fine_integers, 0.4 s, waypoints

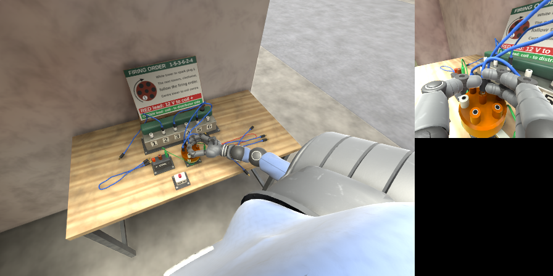R 644 -352 139, 84 53 -12, 52 -85 -7, 2, tips 0 -15 159, 15 5 162, -15 14 160. Base. Head -38 50. Camera 111 -57 899, 51 -40 -77, -62 -78 0
64358,-35193,13863,-20243,-5108,-17572,247,0,-1535,15871,1517,531,16216,-1517,1392,16029,0,0,0,-6688,8689

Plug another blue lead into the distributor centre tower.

64320,-35108,12637,-20234,-5066,-17544,0,0,334,14676,1517,-1269,15016,-1517,-273,15140,-4,3,0,-6686,8690
